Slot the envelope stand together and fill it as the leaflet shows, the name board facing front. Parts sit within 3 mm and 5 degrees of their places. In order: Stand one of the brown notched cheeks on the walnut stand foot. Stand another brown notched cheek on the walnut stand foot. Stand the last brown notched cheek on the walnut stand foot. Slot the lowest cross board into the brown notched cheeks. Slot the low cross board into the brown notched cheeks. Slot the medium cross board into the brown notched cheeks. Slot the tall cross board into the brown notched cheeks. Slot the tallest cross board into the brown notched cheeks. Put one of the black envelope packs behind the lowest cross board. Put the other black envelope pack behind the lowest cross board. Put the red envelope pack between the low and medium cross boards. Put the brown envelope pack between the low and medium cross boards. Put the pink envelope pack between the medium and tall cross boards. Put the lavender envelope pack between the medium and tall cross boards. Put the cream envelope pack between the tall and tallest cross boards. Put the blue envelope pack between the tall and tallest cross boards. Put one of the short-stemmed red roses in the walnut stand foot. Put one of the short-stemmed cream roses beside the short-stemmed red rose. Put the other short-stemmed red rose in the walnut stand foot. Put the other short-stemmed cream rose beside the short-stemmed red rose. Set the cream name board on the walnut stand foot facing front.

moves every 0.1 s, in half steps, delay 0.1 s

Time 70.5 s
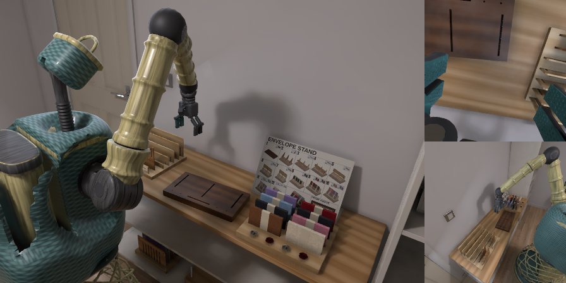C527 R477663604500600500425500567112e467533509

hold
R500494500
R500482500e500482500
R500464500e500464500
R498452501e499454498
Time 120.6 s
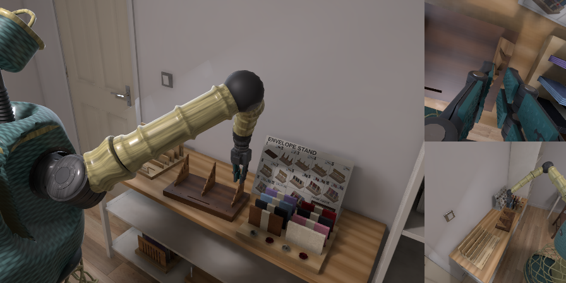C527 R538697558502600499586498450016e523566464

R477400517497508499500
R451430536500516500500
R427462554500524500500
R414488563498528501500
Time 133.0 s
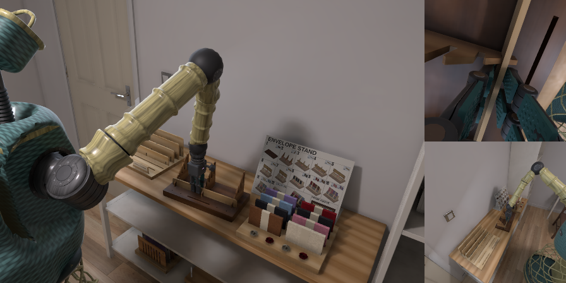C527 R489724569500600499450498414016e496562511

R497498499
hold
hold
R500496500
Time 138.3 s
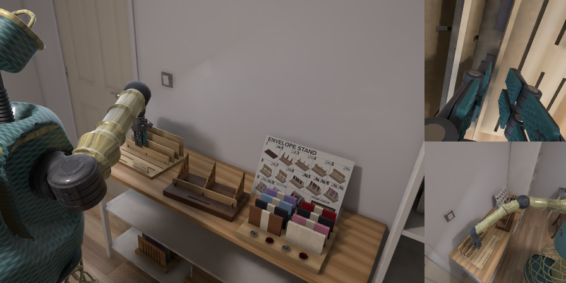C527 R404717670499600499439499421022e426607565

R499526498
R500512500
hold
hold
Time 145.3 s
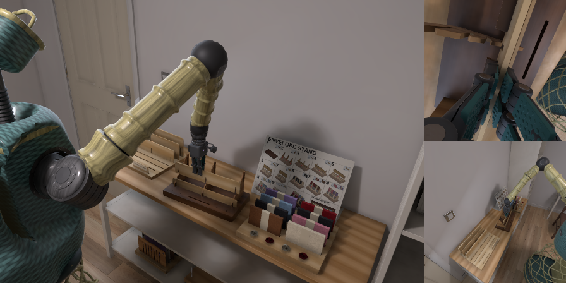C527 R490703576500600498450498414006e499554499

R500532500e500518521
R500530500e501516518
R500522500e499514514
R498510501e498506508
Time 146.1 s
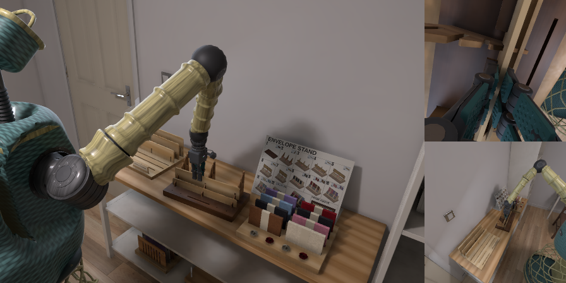C527 R490711576500600498450498414006e499558504

R500528500
R500532500
R500526500
R497514499
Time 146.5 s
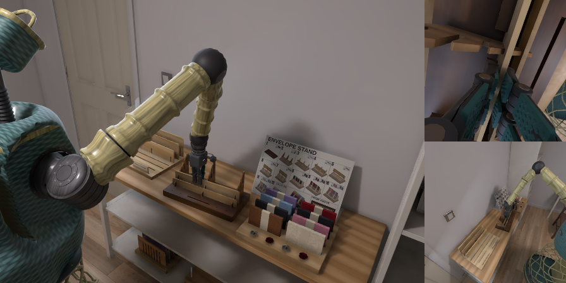C527 R490716576500600498450498414006e499561507

hold
hold
hold
R497504499498500501510
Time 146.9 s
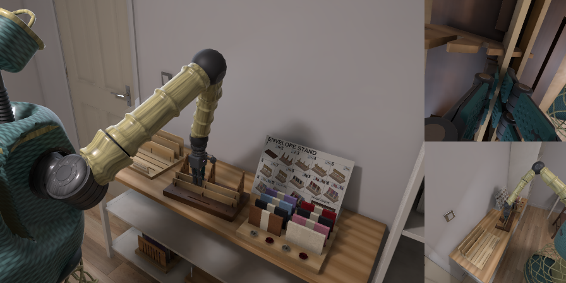C527 R490717576500600498450499414006e499562508

hold
hold
hold
hold
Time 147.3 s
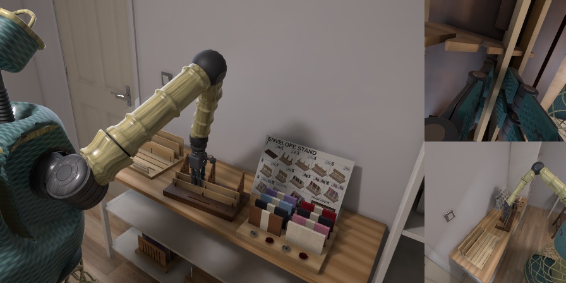C527 R490718576499600498450498414016e499562508

hold
hold
R500482500
R500462500
R498432501
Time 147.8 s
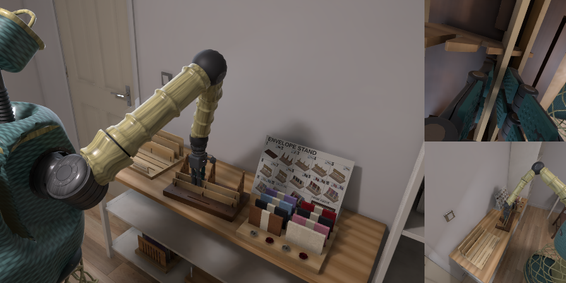C527 R490716576499600498450498414016e499561507

R494410506
R483404523500502500500
R467414543500504500500
R451440565500506500500
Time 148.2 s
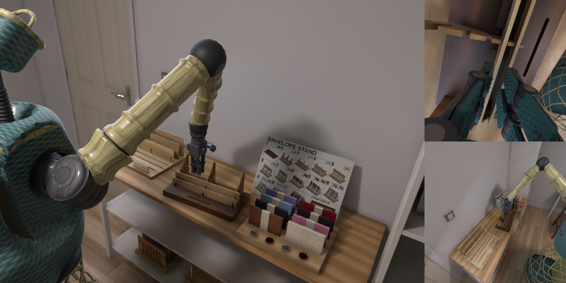C527 R489699578499600498449498414016e497552500

R441464580500508500500e460498547
R435478586498508501500e457510560
R435482586500508500500e454512562
R435482586500508500500
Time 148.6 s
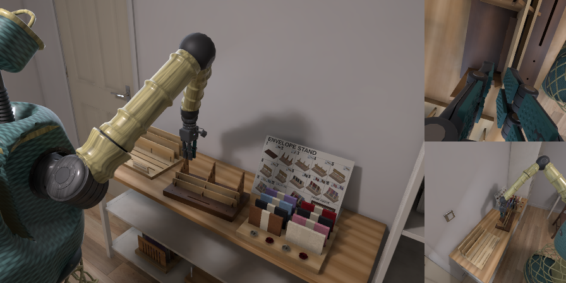C527 R477689594499600498445498417016e488550508

R433482587500508500500
R434482588500506500500
R439492584503506501500
R447518570503506501500
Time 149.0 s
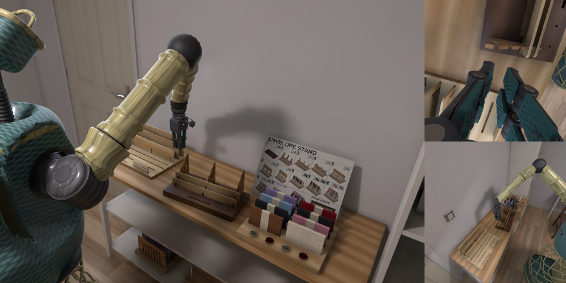C527 R463685612500600497440497420016e477553521

R460550552500506500500
R476570531
R492574511e498544530
R499556498e509532516
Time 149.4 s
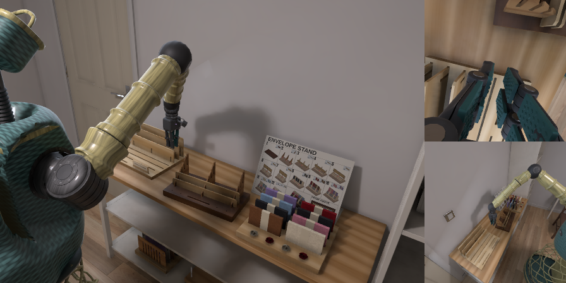C527 R454694624499600497437497422016e469562533

R501534497503500501500e505518509
R500514500e501506502
hold
hold
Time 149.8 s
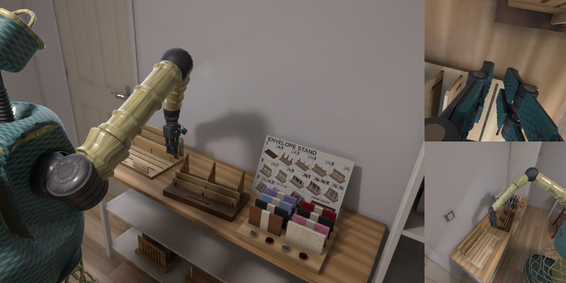C527 R454702625499600498437498422016e470567536

R501500497
hold
hold
hold
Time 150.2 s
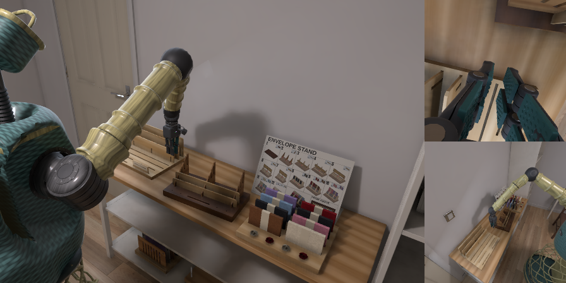C527 R454703624499600498437498422016e470567536

R502500499
hold
hold
hold
B503500505
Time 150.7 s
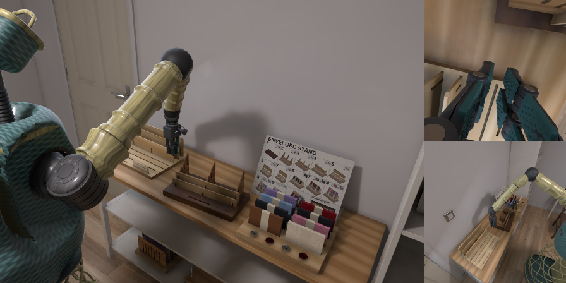C527 R455703624499600498437498422016e470567536

B514500518
B527501531
R496508509 B534501536
B531501531
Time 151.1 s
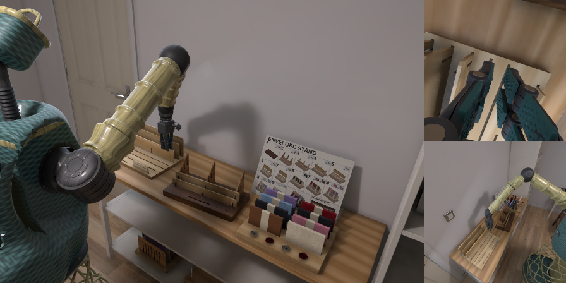C527 R444702639499600498443498418016e467567548

B520500519
R501490490
hold
hold
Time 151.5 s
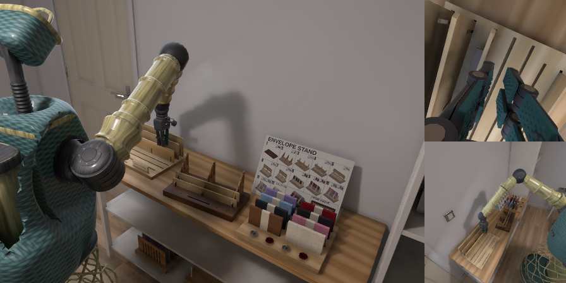C527 R439703649499600498447498415016e464566563

hold
hold
hold
hold
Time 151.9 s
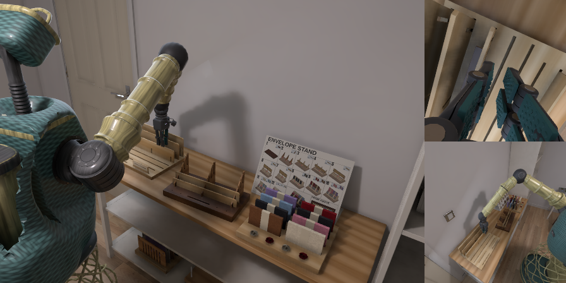C527 R438704650499600498447498415016e464567563

hold
hold
hold
R491498509
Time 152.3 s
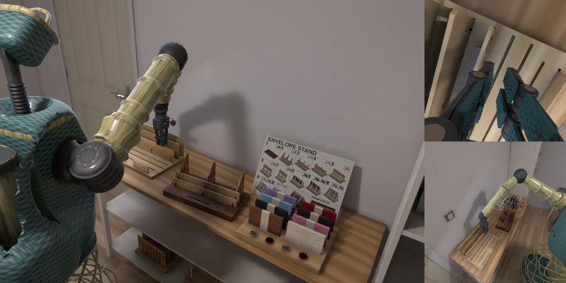C527 R437703649499600498447498415016e464567563

R478494521500502500503
R457496542500504500500
R441496559502506499500
R434494568502506499500
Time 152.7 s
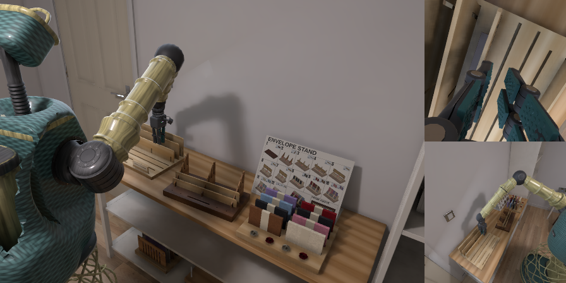C527 R431702656499600498445498416019e460569566

R431494570502506499504
R432494571502506499500
R433498569502506499500
R443506558503506501500
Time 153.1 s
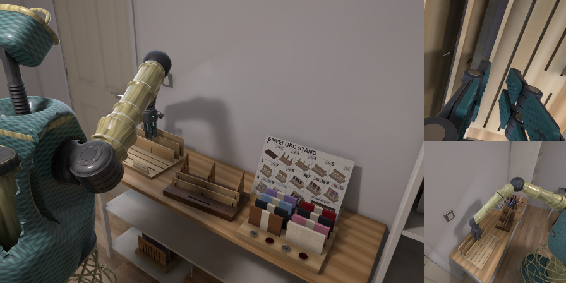C527 R417701671500600498442499419023e447577574

R458516544503504501500
R477520524
R491520509502502499500
R498512501
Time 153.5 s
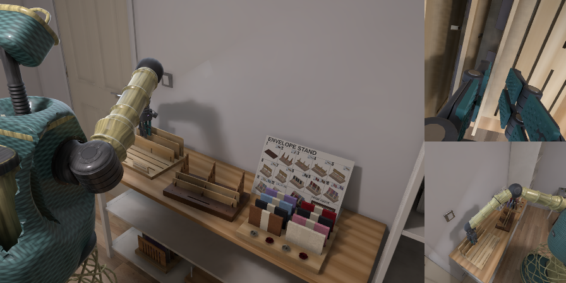C527 R409704679500600499440499420023e438586580

hold
hold
hold
hold
R500500500
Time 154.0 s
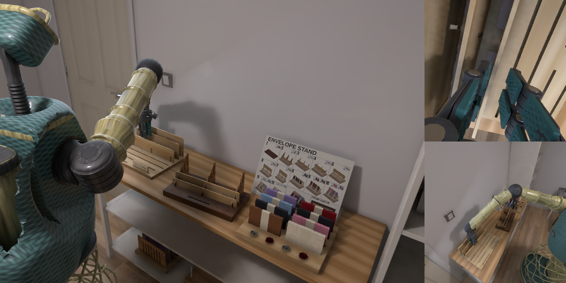C527 R409705679500600499439500421023e437587580

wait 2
R502512499e510512501
R504528498e510522506
R504542498498500501500e504528507
R500546500
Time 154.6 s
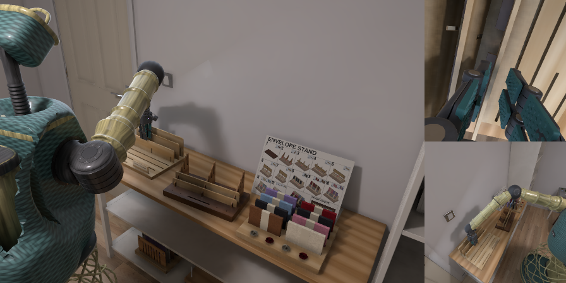C527 R410709679500600499439499421023e439589581

R499540498
R499526498
R499512498
hold
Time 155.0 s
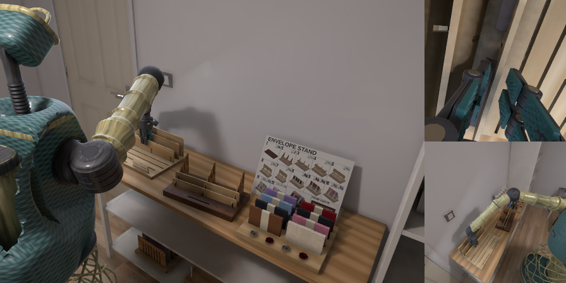C527 R410717679500600498439499421023e438595582

hold
R500500500501500502477
hold
hold
hold
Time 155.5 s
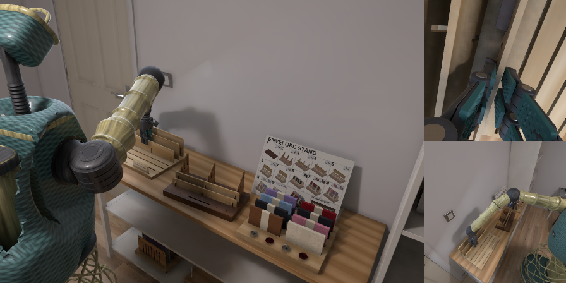C527 R410717679499600499439499421005e438595582

R499496498
R499488498
R500478500
R500464500
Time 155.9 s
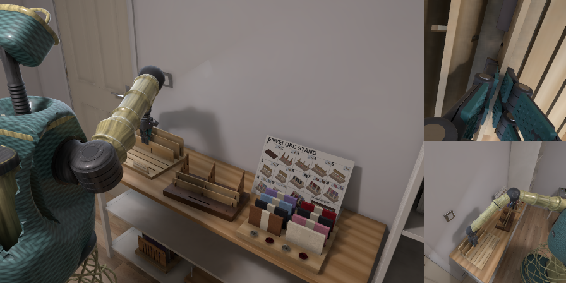C527 R410716679499600499439499421006e439594582

R500454500499500498500
R500458500
R500470500
R500486500
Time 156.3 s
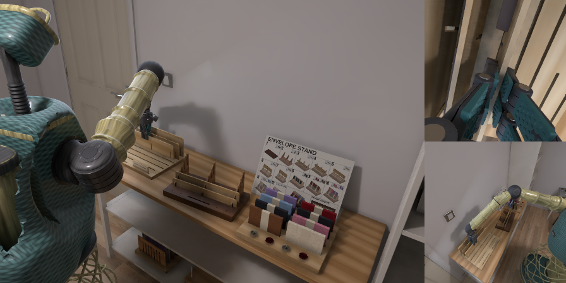C527 R410708679499600499439499421006e439589580

hold
hold
R500482500
R503462496
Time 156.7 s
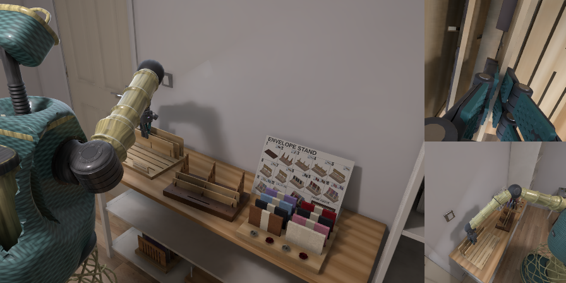C527 R410706679499600499439499421006e439588580

R512438484
R524424469
R544428451500498500500e548424458
R558446434e560428451
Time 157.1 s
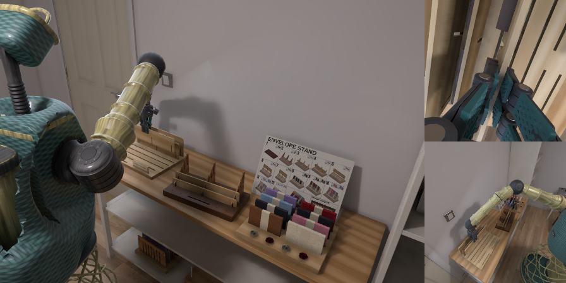C527 R412695676500600499439499421006e441578576

R566462425498498501500e563432448
R568468424497496499500e560438447
R569470421
R568470420497498499500
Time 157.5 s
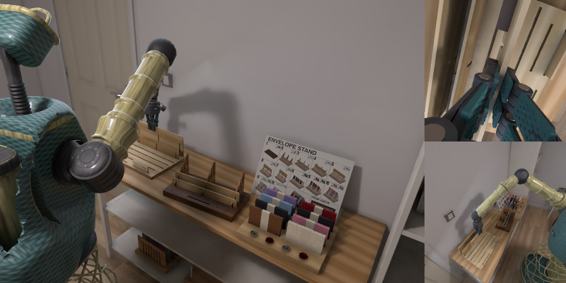C527 R425686661499600500441499419006e454562565

R568468420499498498500
R569470421499496498500
R569470421
R567470422497498499500
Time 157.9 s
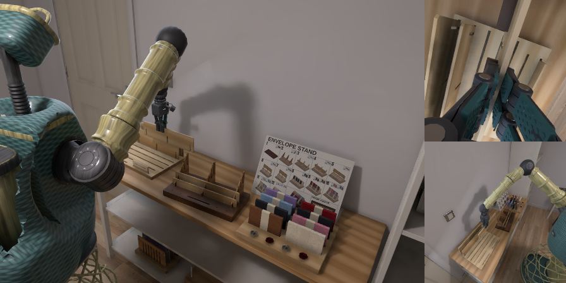C527 R440679643500600500443500418006e466550551

R569470421497498499500e559464429
R568470420497496499500
R569470421
R567470422499498498500
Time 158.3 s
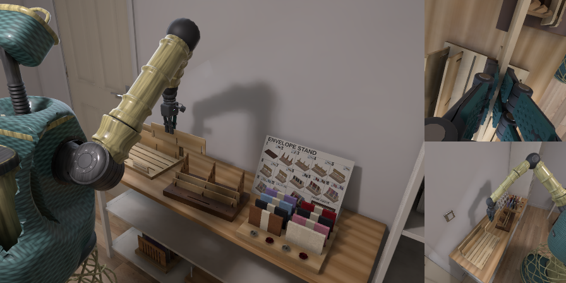C527 R454673627500600500445500417006e478542536

R567470422499498498500
R566470421497496499500
R569470421
R569470421499498498500e546484409
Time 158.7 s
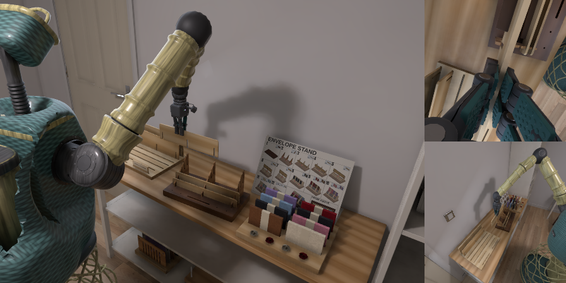C527 R468667610500600500446500416006e488535518

R567470422499498498500
R567472422499496498500
R564480426
R558496432497498499500
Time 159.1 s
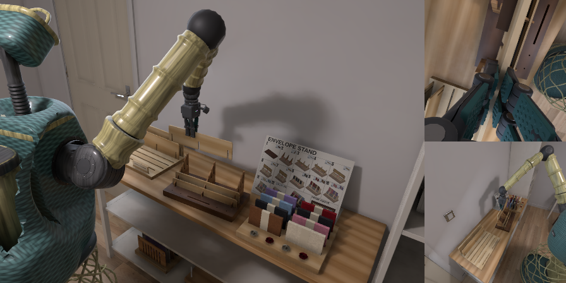C527 R483661593500600500448500414006e497532498

R545524448
R527550469
R514566488e515522524
R503570496
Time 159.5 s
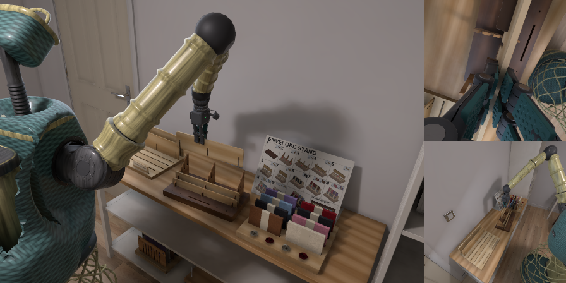C527 R492666581500600500449499414006e503534489

R499568498
R499560498
R498546501
R498530501
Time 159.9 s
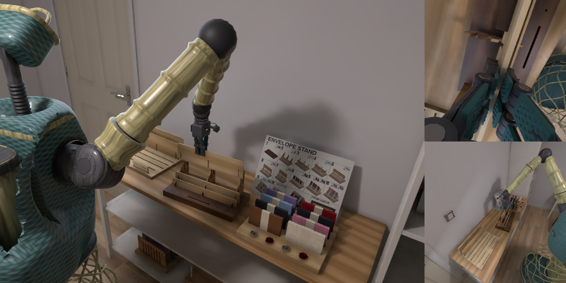C527 R493681581500600499449499414006e505538497

R500512500
R499502498
hold
hold
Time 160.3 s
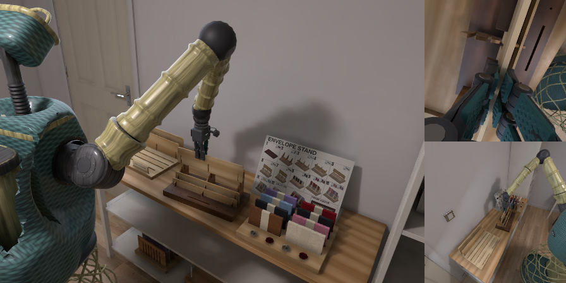C527 R493685581500600499449499414006e505540500

hold
hold
R500508500500498500500
R498518501
R498522501
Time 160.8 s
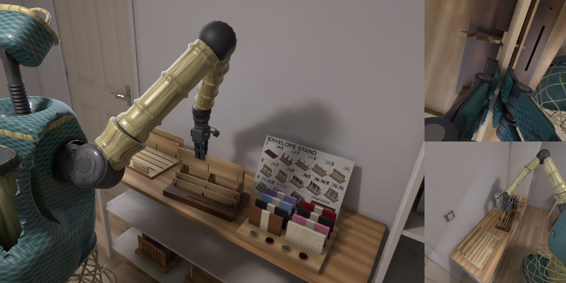C527 R493685581500600499450499414006e505540500

R498520501
R497520499
R499520498e507514512
R500526500
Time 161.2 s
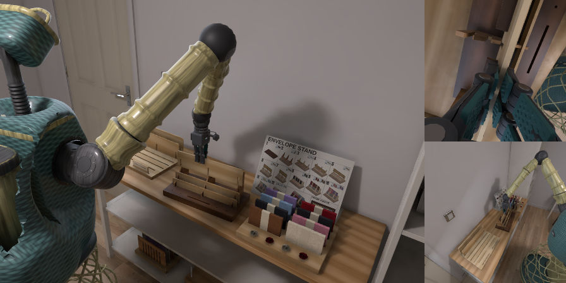C527 R493691581500600499450499413006e505542504

R500530500
R497534499
R497532499
R498526501
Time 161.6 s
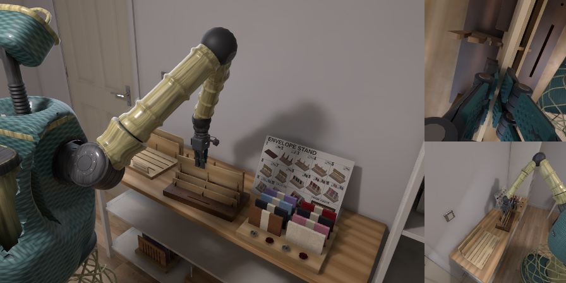C527 R493697581500600499450499413006e506546508

R500520500
R500510500
hold
hold
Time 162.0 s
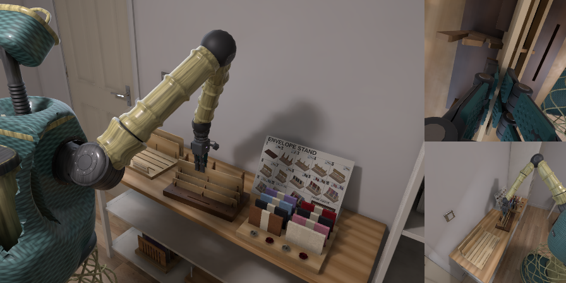C527 R493702581500600499450499414006e506548511

hold
hold
hold
R497498499
hold
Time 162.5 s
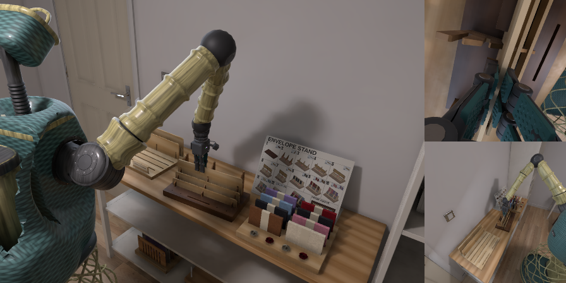C527 R493702581500600499450499413006e506548512

hold
R498498501
hold
R498504501
R498516501
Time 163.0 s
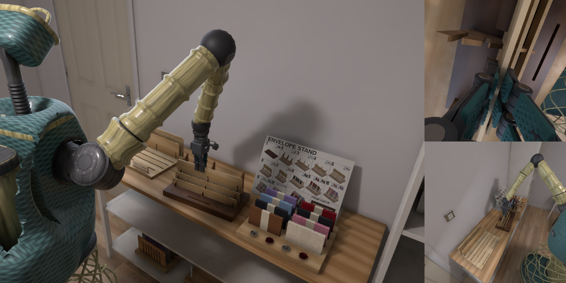C527 R493702581500600499450499413006e505547512

R498528501
R498538501
R497536499
R497528499
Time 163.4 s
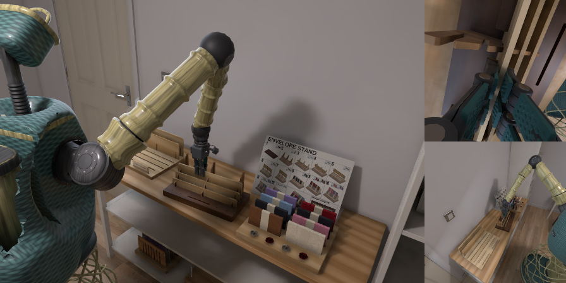C527 R493709581501600499450499414006e505550516

R497514499
R497506499
hold
hold
R496504500498498501510
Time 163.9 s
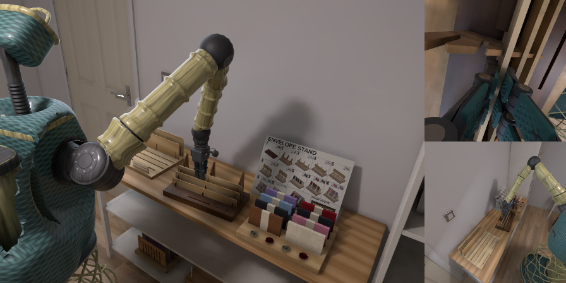C527 R493711581501600499450500414006e505552519

hold
hold
R500500500500500500500
hold
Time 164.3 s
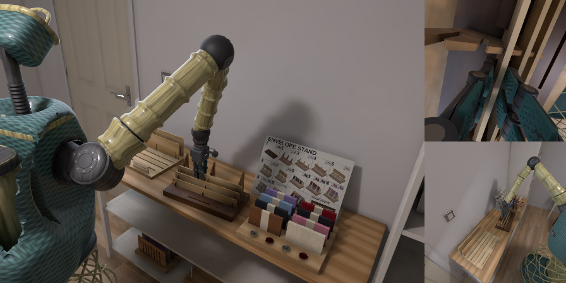C527 R492712581500600499450499413016e505553519

R500498500
hold
hold
R500484500
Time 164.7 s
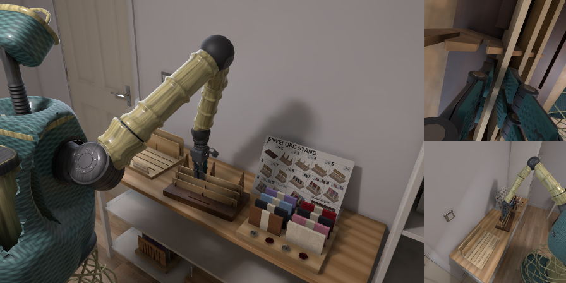C527 R492712581500600499450499413016e505553519

R500462500e506484469
R498434501e505470451
R496412505e501460443
R479410525500502500500e488462461
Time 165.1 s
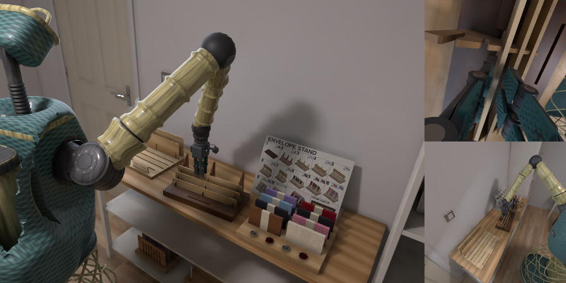C527 R493704581500600499450499413016e506549513

R463424545e478472494
R448458567e469490535
R440488583500502500503e461504567
R436504587500504500500e459516579
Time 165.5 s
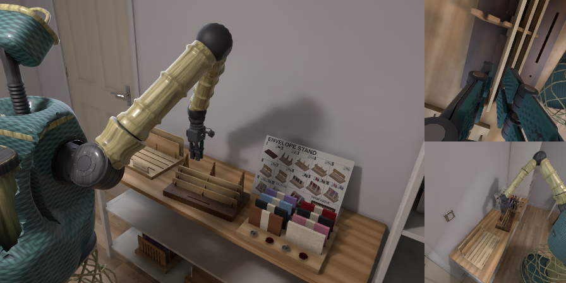C527 R486688590500600499450499414016e501543511

R435506586500504500500
R434506584
R433506587501502502500
R434506588501504502500
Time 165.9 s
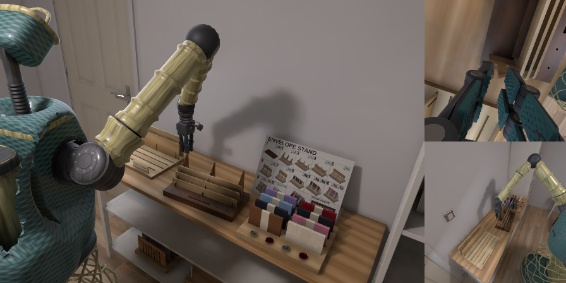C527 R472689609500600498447499415019e492546528

R436506587
R435506586503502501500
R437506585502504499500e454532562
R435506586502504499500
